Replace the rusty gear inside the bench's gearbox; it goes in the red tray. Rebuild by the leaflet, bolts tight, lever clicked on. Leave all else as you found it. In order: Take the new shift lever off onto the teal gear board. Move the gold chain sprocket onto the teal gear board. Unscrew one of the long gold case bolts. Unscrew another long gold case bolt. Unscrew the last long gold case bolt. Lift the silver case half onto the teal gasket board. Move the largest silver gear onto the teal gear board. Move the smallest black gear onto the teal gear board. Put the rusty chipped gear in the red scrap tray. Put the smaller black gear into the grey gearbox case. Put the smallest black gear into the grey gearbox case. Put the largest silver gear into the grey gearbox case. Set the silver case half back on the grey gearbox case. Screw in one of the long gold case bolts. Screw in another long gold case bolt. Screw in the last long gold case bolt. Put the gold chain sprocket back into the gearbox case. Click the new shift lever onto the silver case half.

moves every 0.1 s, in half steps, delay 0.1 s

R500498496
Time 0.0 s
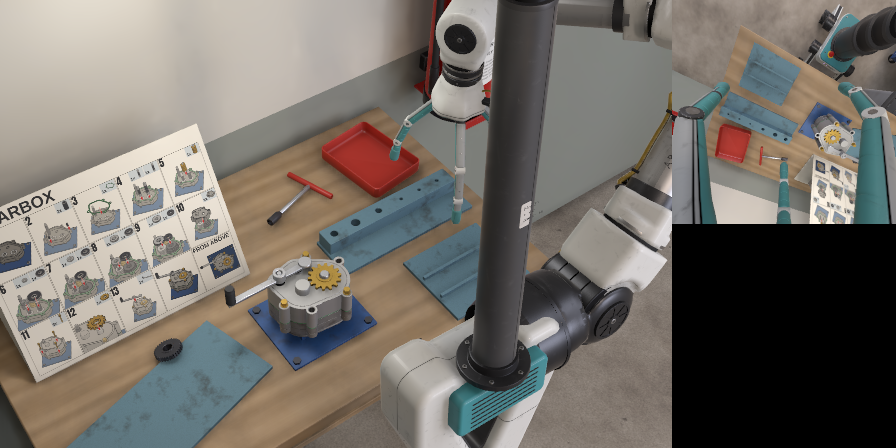C548 R548767520500600500415500447175t500404700i583548700m417548700e631680490

R498500498
Re502496506
R498500498e502486506
Re500476508
Re500468510
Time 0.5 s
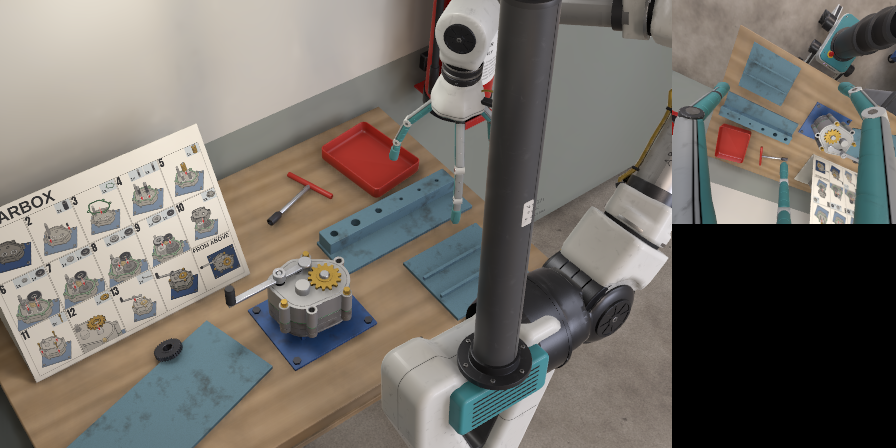C548 R548767520500600500415500447175t500404700i583548700m417548700e631679491

Re498464512
Re498460512
Re498462512
R500498496e498466512
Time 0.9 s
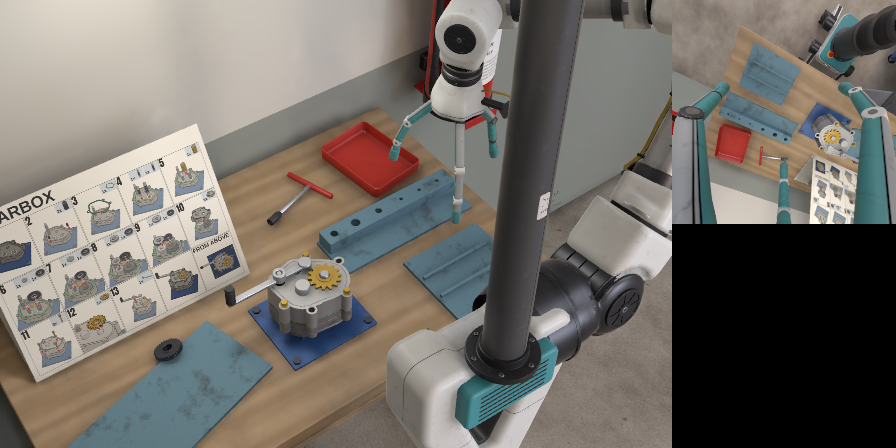C548 R548767520500600499415500447175t500404700i583548700m417548700e630673492

Re500472510
R500496496
hold
hold
